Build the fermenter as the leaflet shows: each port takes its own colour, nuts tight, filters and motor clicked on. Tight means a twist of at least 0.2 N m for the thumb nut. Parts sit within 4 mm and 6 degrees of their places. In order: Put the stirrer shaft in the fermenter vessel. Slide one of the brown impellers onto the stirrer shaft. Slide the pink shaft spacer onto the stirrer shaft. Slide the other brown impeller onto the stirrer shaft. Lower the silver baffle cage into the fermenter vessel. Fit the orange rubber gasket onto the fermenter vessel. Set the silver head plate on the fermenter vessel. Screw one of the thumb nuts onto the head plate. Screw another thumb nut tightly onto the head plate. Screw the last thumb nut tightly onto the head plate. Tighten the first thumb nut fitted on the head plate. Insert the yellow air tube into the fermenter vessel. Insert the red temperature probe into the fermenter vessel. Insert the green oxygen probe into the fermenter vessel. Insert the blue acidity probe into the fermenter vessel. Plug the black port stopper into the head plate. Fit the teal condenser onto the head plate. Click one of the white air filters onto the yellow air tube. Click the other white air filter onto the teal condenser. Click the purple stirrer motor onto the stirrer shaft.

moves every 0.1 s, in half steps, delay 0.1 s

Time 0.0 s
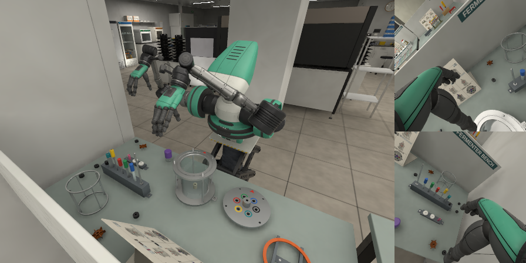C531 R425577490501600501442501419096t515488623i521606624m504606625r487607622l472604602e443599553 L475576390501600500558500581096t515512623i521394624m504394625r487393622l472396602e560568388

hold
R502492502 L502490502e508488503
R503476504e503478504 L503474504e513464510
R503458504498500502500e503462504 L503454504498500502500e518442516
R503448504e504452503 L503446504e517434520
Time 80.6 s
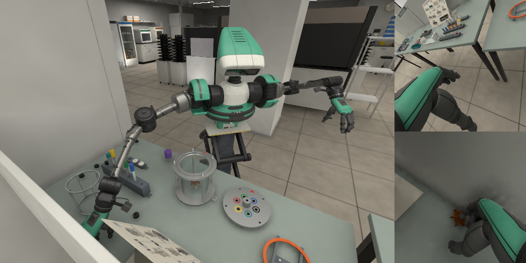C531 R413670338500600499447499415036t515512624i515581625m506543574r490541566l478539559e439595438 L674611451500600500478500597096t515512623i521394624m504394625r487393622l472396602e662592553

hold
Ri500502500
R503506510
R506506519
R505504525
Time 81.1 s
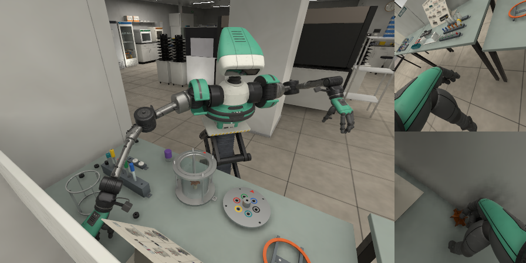C531 R414670338500600499447499415037t515512624i515583625m506543574r490541566l478539559e439595439 L674611451500600500478500597096t515512623i521394624m504394625r487393622l472396602e662592553

R507504527
R507504527i501498500
R507504527i501497500
R507504525
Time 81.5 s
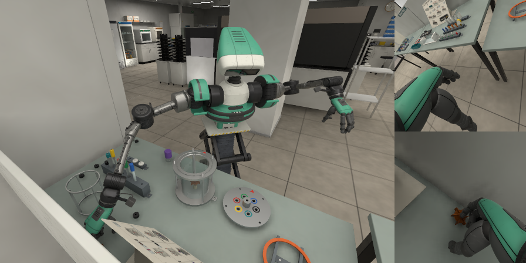C531 R415670343499600499447499415037t515512624i515584625m506543574r490541566l478539559e435593444 L674611451500600500478500597096t515512623i521394624m504394625r487393622l472396602e662592552

R507504525i500497500
R507504527i500497501
R507504525i500497501
R504504517
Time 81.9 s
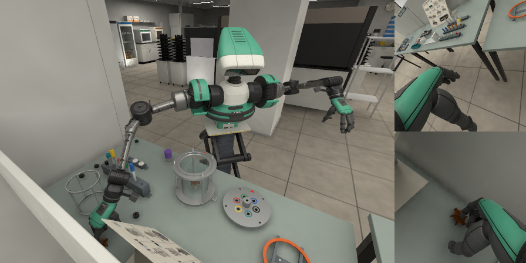C531 R416670348500600499447499415037t515511624i515583625m506543574r490541566l478539559e432591449 L674611451500600500478500597096t515512623i521394624m504394625r487393622l472396602e662592552

Ri500497500
hold
Ri500497500
R500502502t500503500i500496500
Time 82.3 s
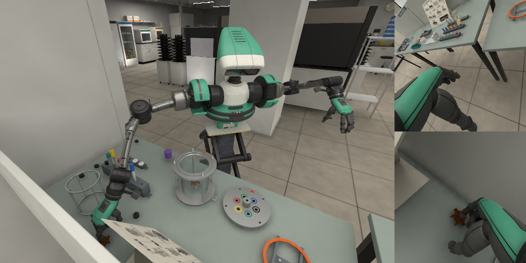C531 R417670350500600499447499415036t515511624i515582626m506543574r490541566l478539559e431590451 L674611451500600500478500597096t515512623i521394624m504394625r487393622l472396602e662592552

R500488502t500502500i500498500l501500500
R498472500502498498500t500506500i500495500m500500499r500500499l501500499
R493456491500492500500t500509499i500492499m500500497r500500497l501500498
R486448482500484500500t500510499i500491499l500500497
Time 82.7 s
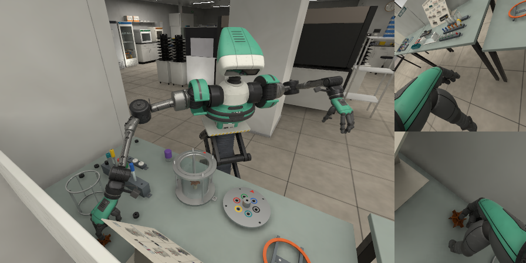C531 R417668350500600500448500415032t515514624i515579626m506543574r490541566l479539559e431589451 L674611451500600500478500597096t515512623i521394624m504394625r487393622l472396602e662592552

R478442469500470500500t500499500i500501500m500500502r500500501l500500501
R475444462502456500500m500500502
R482462469500450500500m500500502
R492488485498452502500
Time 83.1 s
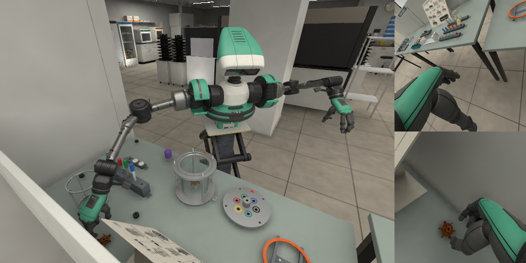C531 R413656344500600501466501406026t515518624i515576625m506543573r490540565l479539559e432589449 L674611451500600500478500597096t515512623i521394624m504394625r487393622l472396602e662592553

R497512496498466502500m500500501
R498524500500482500500
R500520500
hold
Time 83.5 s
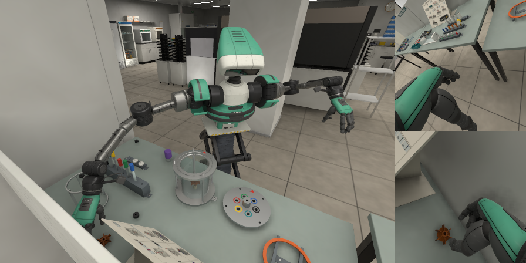C531 R412657342500600500491500400029t515516624i515577625m506543574r490541566l479539559e434591445 L674611451500600500478500597096t515512623i521394624m504394625r487393622l472396602e662592553

hold
hold
R502518502
R503536504
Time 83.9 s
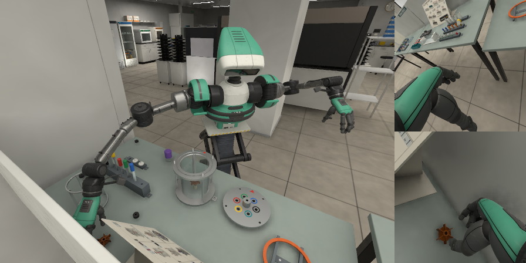C531 R412658342500600500491500400029t515516624i515577625m506543574r490541566l479539559e434591445 L674611451500600500478500597096t515512623i521394624m504394625r487393622l472396602e662592553

R503550504500498500500
R502552502e509510489
R502548502
R502536500
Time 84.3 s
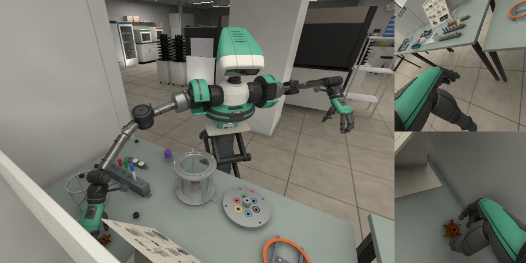C531 R412669343500600500492500400029t515516624i515577625m506543574r490541566l479539559e435594444 L674611451500600500478500597096t515512623i521394624m504394625r487393622l472396602e662592552

R500520500
R500506500
hold
hold
Rt500503500i500497500
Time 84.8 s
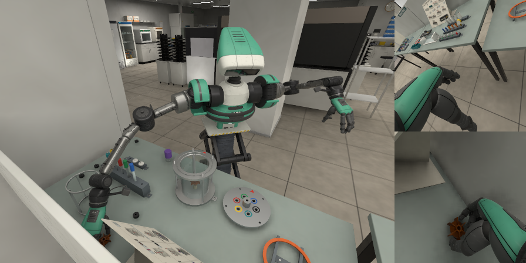C531 R413673343500600500492500400029t515516624i515577625m506543574r490541566l479539559e437595442 L674611451500600500478500597096t515512623i521394624m504394625r487393622l472396602e662592552

Rt500505500i500495500
Ri500495500
Rt500504500i500495500
Rt500503500i500495500
Rt500503500i500495500
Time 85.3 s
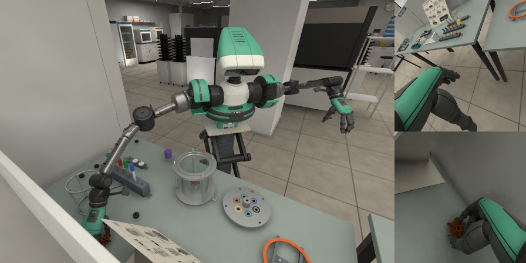C531 R413673343500600500492500400022t515521624i515572625m506543574r490541566l479539559e437595442 L674611451500600500478500597096t515512623i521394624m504394625r487393622l472396602e662592552

Rt500503500i500495500
Rt500503500i500495500
Rt500503500i500495500
Rt500504500i500495500
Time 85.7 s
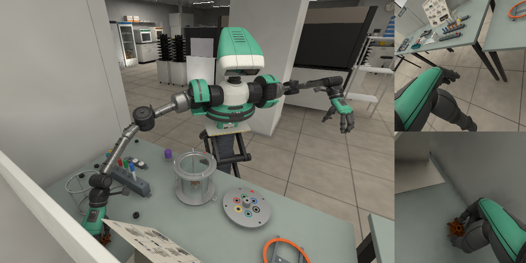C531 R413673343500600500492500400015t515524624i516566626m506543574r490541566l479539559e437595442 L674611451500600500478500597096t515512623i521394624m504394625r487393622l472396602e662592552

Ri500494500
Rt499504500i500494500
Rt499504500i500494500
Rt500504500i501493500
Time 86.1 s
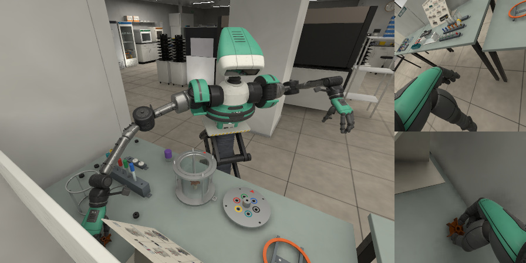C531 R413673343500600500492500400009t515528624i516560626m506543574r490541566l479539559e437595442 L674611451500600500478500597096t515512623i521394624m504394625r487393622l472396602e662592552

Rt501503499i501495498
Rt501509498i502490496m500500497r500500498l500500498
Rt502515496i503486494r500500497
Rt501515496i502487495m500500497l501500497
